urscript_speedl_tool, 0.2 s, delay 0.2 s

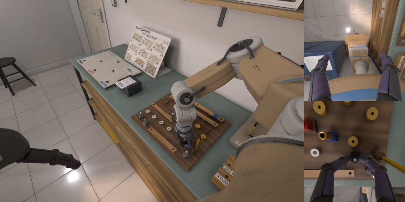R 145 608 382, 13 98 11, 64 0 -77, 17, tips 0 -16 146, 0 17 146. L -208 286 85, 0 100 0, 76 0 64, 126, tips 0 75 146, 0 -74 147. Base. Head -40 42. Camera 638, 0 67 74, 100 0 0

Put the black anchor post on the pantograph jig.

speedl(in_tool([0.020, -0.003, -0.096, 0.00, 0.00, 0.00]), a=5) # right
rq_move(250) # right
set_thumb([0.000, 0.000, 0.000]) # right
set_index([0.000, 0.000, 0.000]) # right
speedl(in_tool([0.000, 0.000, 0.000, 0.00, 0.00, 0.00]), a=5) # left
rq_move(0) # left
set_thumb([0.000, 0.000, 0.000]) # left
set_index([0.000, 0.000, 0.000]) # left
set_base([0.000, 0.000, 0.00])
set_head([0.00, 0.00])
